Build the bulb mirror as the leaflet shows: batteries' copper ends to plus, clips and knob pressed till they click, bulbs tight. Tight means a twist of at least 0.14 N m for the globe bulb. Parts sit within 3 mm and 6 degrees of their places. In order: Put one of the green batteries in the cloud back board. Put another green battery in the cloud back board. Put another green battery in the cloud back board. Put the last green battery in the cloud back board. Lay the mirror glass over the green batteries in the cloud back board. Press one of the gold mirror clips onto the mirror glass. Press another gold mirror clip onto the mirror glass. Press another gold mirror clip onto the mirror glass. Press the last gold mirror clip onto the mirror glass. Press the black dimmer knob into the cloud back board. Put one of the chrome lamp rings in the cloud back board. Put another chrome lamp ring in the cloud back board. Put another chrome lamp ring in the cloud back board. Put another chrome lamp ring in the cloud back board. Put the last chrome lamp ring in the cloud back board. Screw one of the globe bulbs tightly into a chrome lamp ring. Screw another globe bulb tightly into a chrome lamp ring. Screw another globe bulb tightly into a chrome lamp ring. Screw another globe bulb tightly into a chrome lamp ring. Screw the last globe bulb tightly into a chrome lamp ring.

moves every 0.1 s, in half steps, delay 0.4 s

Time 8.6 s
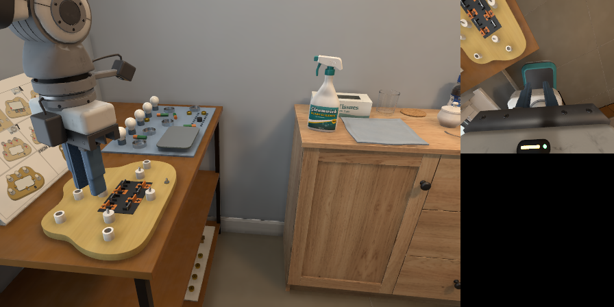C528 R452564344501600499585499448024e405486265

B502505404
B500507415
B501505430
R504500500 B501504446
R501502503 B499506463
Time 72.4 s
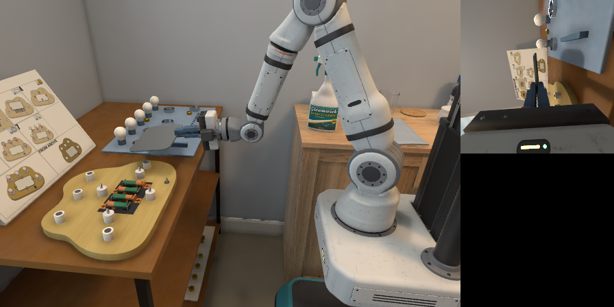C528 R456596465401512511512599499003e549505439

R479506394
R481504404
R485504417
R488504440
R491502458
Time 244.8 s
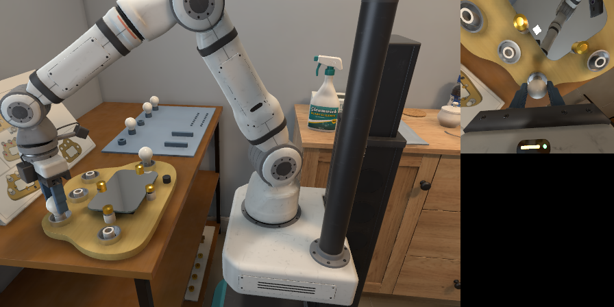C528 R403607389499600500584500445039e484505411

R500500500500528500500
R500500500500524500500
hold
hold
R500500500500502500512
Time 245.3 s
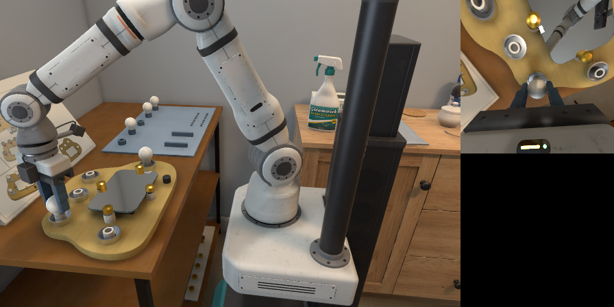C528 R403607389499600500587500452038e484505411

hold
hold
hold
hold
R500498500
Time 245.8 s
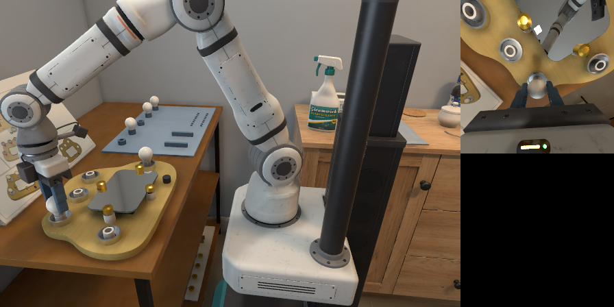C528 R403607389499600500582500443038e484505411

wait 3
R500478500
R500456504500496500500
R502440530500480500500
R503444559500460500504
R504464596500436500500
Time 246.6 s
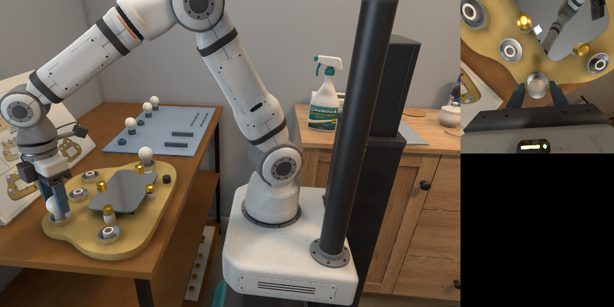C528 R403607389499600500582500442050e484505411

R506486621500418500500
R505498635500408500500
R506500637500406500500
R506500637501406502500
R506500637501406502500
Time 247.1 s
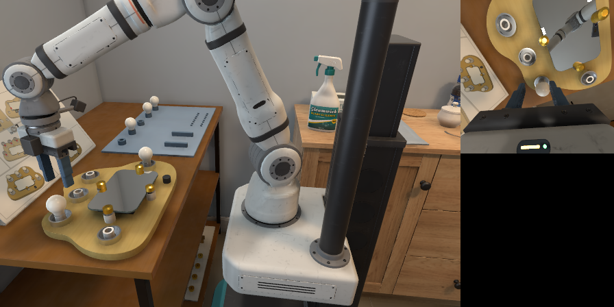C528 R403595400499600500594500465050e489502416

R506500637501406502500
R504500637503406501500
R504502637503406501500
R504500637503406501500
R504500637503406501500
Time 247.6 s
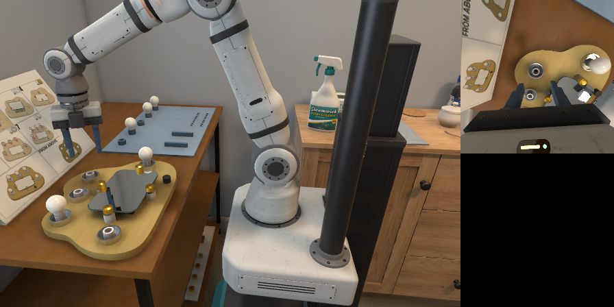C528 R405595435500600499590501544054e491501427

R504500637503406501500
R504500637503406501500
R504500637503406501500
R504500637503406501500
R503502636503408501500
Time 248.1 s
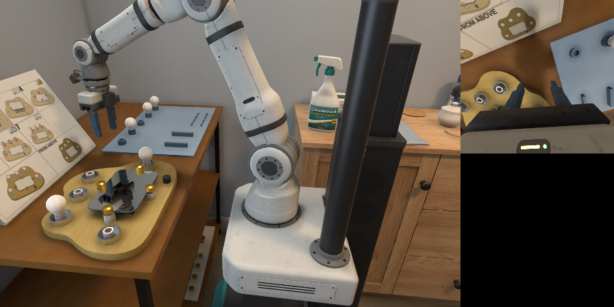C528 R406595470500600499529501596054e488503439

R504502627501414502500
R502504608501426502500
R501514569503452501500
R501526532502478499500
R501522506502492499500
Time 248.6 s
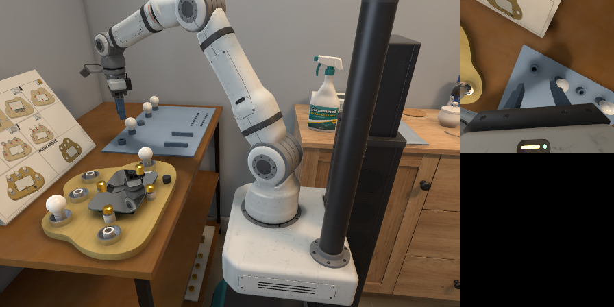C528 R407595504500600500450500587054e482510455

R501510502
hold
hold
hold
R499514498
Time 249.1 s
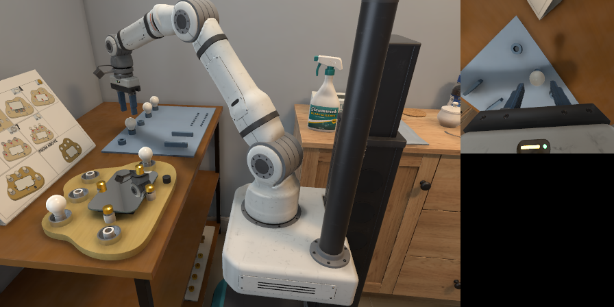C528 R407599520500600500422500562054e478517464

R497530499
R497544499
R500544500
R502536499
R500526500
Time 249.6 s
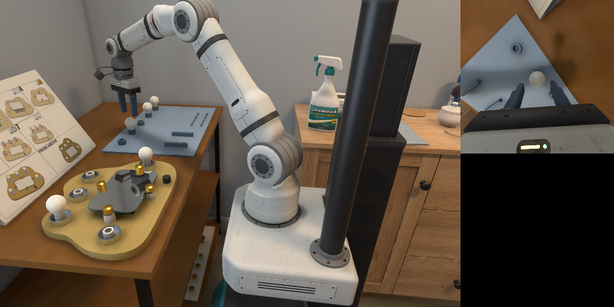C528 R407601520500600500422500562054e478517464

R500514500
hold
hold
R500498500500500500460
R500500500500500500460
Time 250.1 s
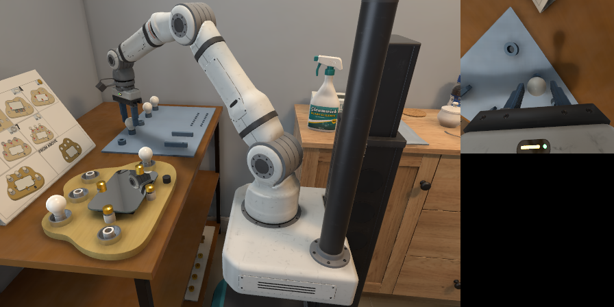C528 R407610520500600500422500562054e476519465

R500500500500500500460
R500500500500500500460
R500500500500500500490
R500500500500500500490
R500500500500500500490
R500500500500500500490
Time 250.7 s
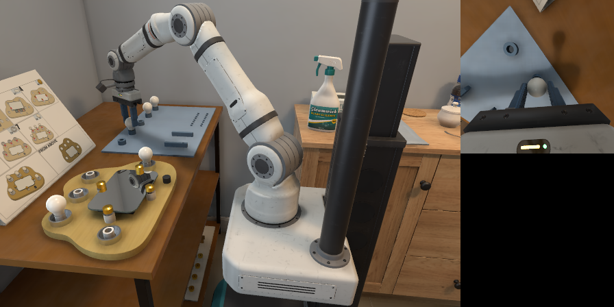C528 R407610520500600500422500562039e476519465

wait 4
R500478500
R500452500
R501416497
R500396489500494500500
R498404453500470500500
R496428413500444500500
R492462379500426500500
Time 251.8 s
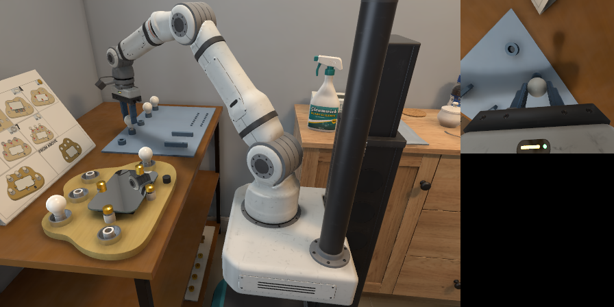C528 R407606520500600500422500562038e477518465

R493486366500418500500
R493500362498414501500
R493500362498412501500
R493500362498412501500
R493500362500412500500
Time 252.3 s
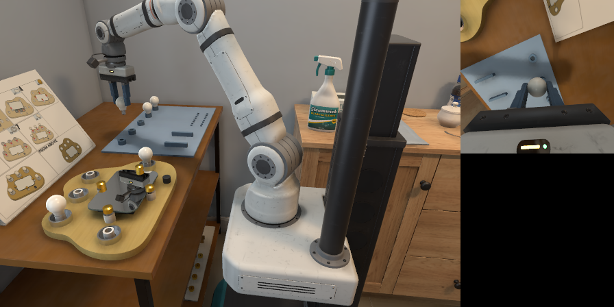C528 R406586505500600501406500533037e483510454

R492500362500412500500
R492500362498412501500
R492500362497414499500
R492506369498418501500
R494536398498436501500
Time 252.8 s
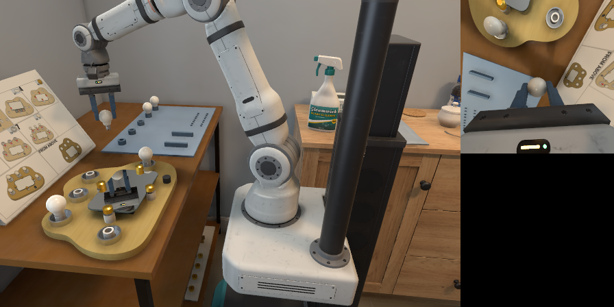C528 R404587470500600501409500458037e489502438

R497562436498460501500
R499568472497482499500
R499552492
R498528501
R501510502501500502500
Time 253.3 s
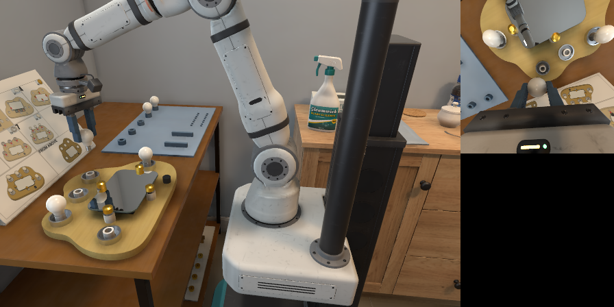C528 R403589437500600501459500409037e491501428

hold
hold
hold
R499502503
R500504504
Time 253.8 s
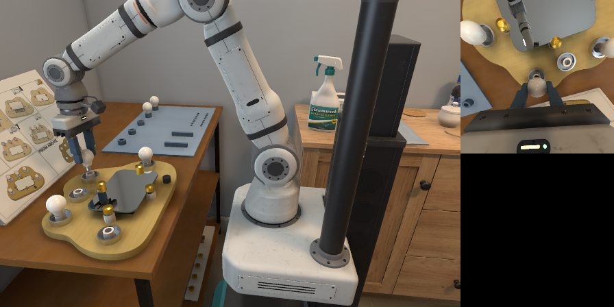C528 R402600433500600499467500406037e487502427

R499512503
R501516502
R500520500
R500518500
R500514500
hold
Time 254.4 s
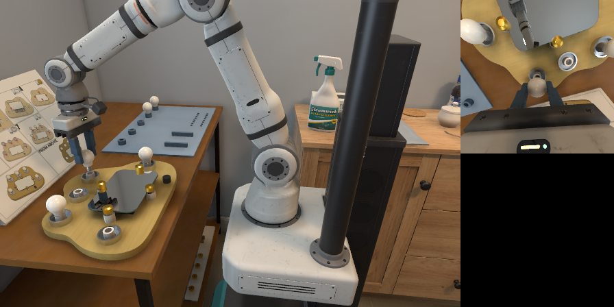C528 R402601434500600500467500406037e487502427

hold
R499500503502550499500
R499500503501600497500
R499500503501626497500
R501500502501628497500
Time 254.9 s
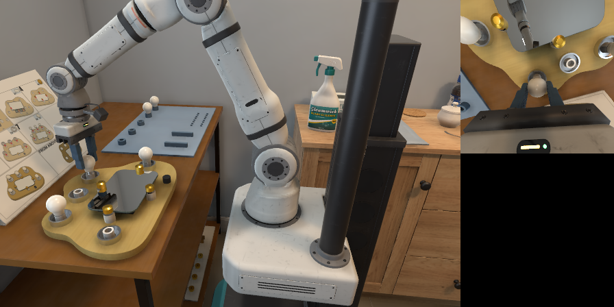C528 R402605434500600499467499406038e486503427

R501500502501628497500
R501500502501628497500
R501500502501628497500
R501500502500628496500
R501500502500628496500
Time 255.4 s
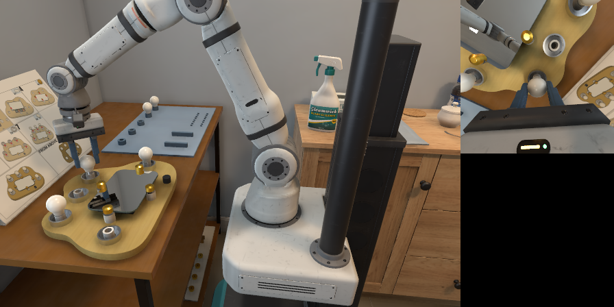C528 R402605434499600499411499455038e486503427

R501500502498628496500
R501500502498628496500
R501500502497628497500
R499500503497628497500
R499500503497628497500
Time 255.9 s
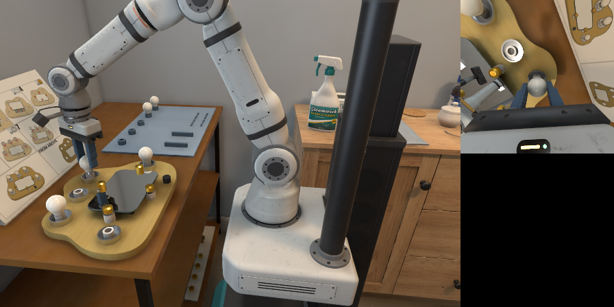C528 R403605434498600501420498560038e486503427

R498500501497628499500
R498500501498630501500
R499500503498628501500
R499500503498628501500
R499500503498628501500
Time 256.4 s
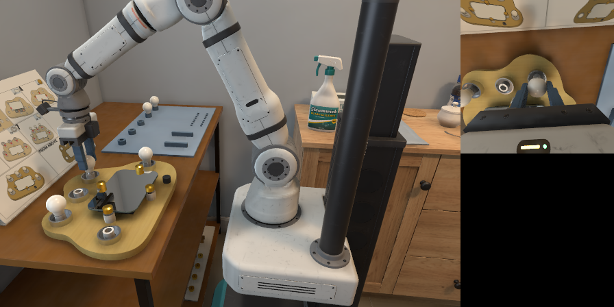C528 R403605433500600502519498598038e486503427

R499500503498628501500
R499500503500628500500
R499500503500628500500
R499500503500628500500
R499500503502628499500
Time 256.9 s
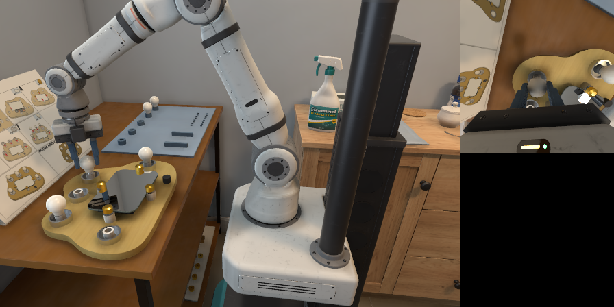C528 R403605433501600500597499526038e485503427

R499500503502628499500
R499500503501620497500
R499500503500580500500
hold
R499500503500506500500
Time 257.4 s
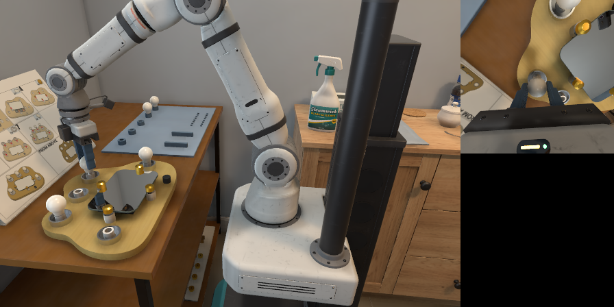C528 R402605433500600500566500425038e485503427

hold
hold
R500500500
hold
hold
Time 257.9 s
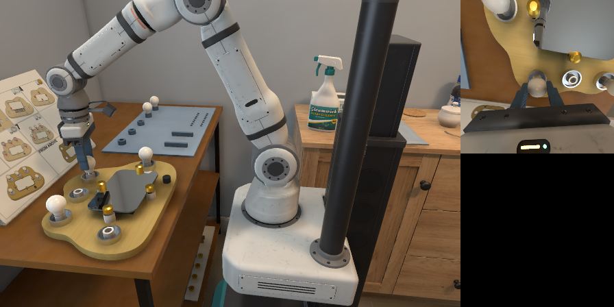C528 R402605433500600500513500401038e485503427

hold
R501500502500450500510
R501500502500400500508
R501500502500372500500
R502500499501372502500
R502500499499372503500
R502500499498372501500
R500500500500372500500
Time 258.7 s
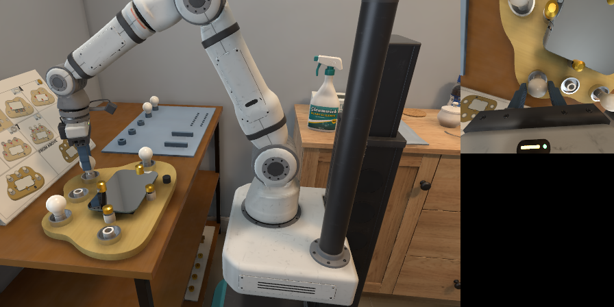C528 R402605434500600500544500410048e485503427

R500500500501372502500
R500498500501372502500
R500498500500372500500
R500500500500372500500
R500500500500372500500
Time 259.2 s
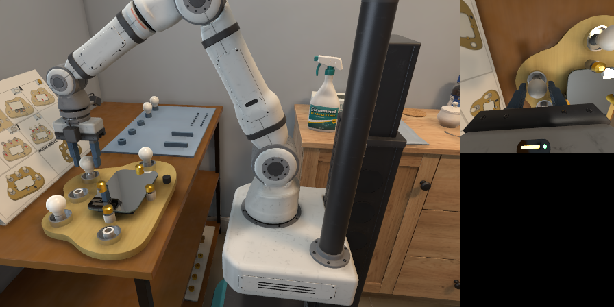C528 R403605434500600500600500501046e485503427

R500500500500372500500
R499500498500372500500
R500500500498372501500
R500498500499372503500
R500498500501372502500
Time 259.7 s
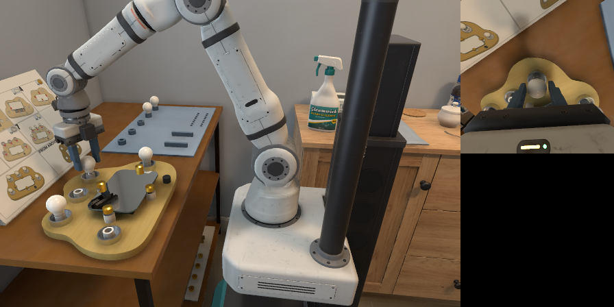C528 R403605434500600500543500590046e485503427

R500500500501372502500
R500500500500372500500
R501500502500372500500
R500500500501372502500
R500500500499372503500
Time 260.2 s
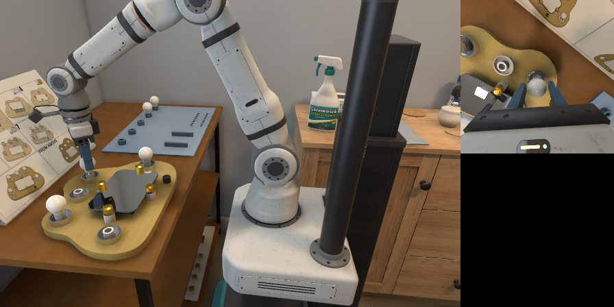C528 R403605433500600500437500578046e486503427

R502500499498372501500
R500498500500388500484
R500500500500472500500
R500500500500564500500
R500500500500618500500
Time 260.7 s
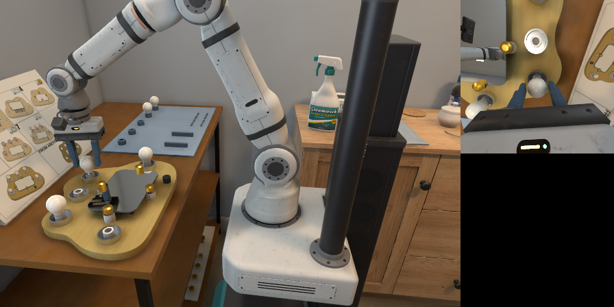C528 R402605434500600500403500477046e485503427

R500500500502628499500
R500500500502628499500
R500500500499628498500
R500500500499628498500
R500500500499628498500
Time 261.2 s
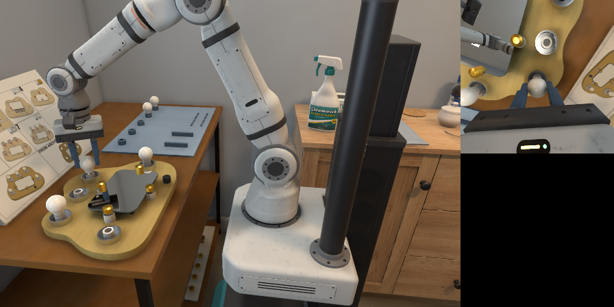C528 R403605434500600500403500475038e486503427

R500500500499628498500
R500500500499628498500
R500500500499628498500
R500500500499628498500
R498500501497628499500
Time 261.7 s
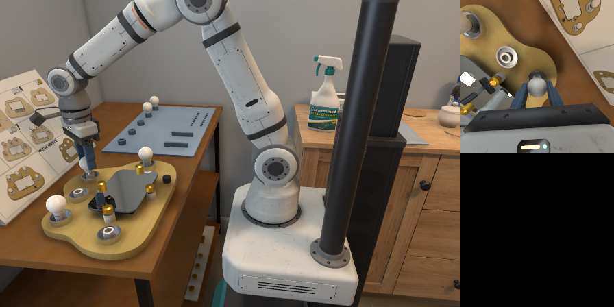C528 R403605434499600500435499576038e486503427

R498500501497628499500
R498500501497628499500
R498500501497628499500
R499500503500628500500
R499500503500628500500
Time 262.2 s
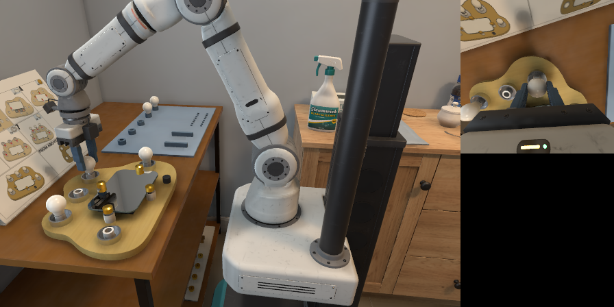C528 R403606433500600501540499592038e486503427

R501500502500628500500
R501500502500628500500
R501500502499630498500
R501500502499630498500
R501500502501628497500
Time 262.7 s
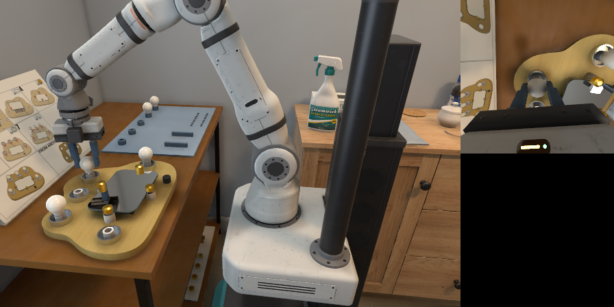C528 R403606433500600500600500504038e485503427

R501500502501620497500
R501500502499578498500
R501500502499532498500
hold
hold
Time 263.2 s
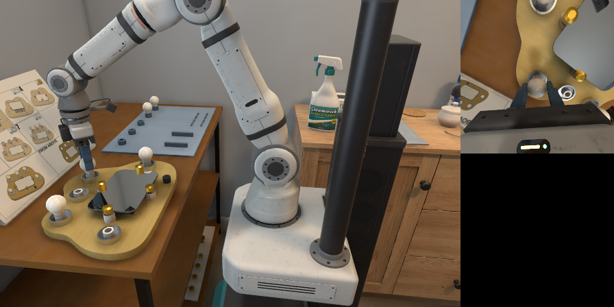C528 R402606433499600500547500412038e485503427

R500500500500500500500
hold
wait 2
R500500500498448501510
R503500501498400501508
R502500499500374500500
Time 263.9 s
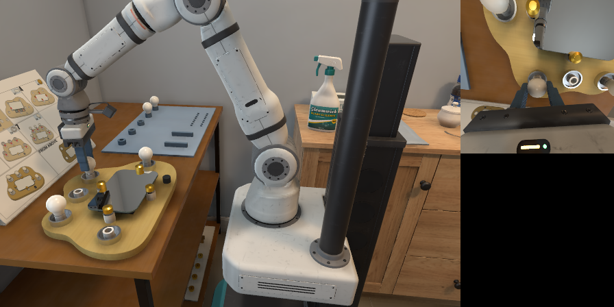C528 R402606433500600500513500401038e485503427

R500500500500372500500
R499500498498372501500
R500500500498372501500
R500500500500372500500
R500500500501372502500
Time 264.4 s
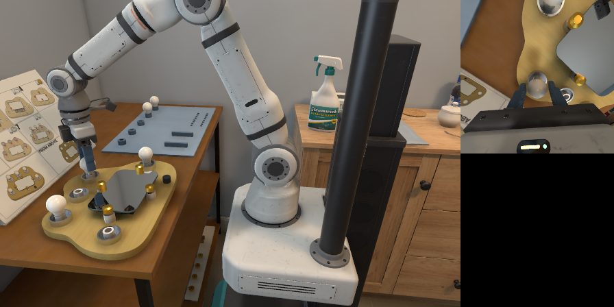C528 R403606433500600500571500430046e485503427

R500500500498372501500
R502498499498372501500
R500498500500372500500
R500500500501372502500
R500500500501372502500
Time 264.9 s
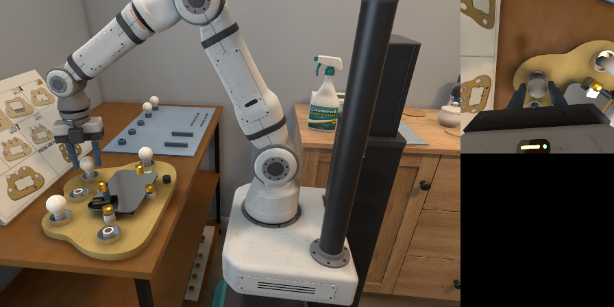C528 R403606433500600500594500534046e485503427

R500500500501372502500
R500498500500372500500
R500500500500372500500
R500500500500372500500
R500500500499372503500
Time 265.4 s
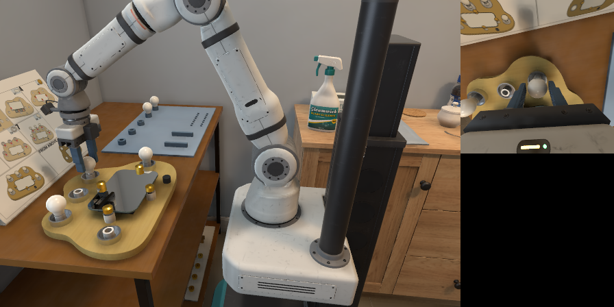C528 R403606433500600500511500599046e485503427

R500500500498372501500
R500500500500372500500
R500500500501372502500
R500498500501372502500
R503498501501372502500
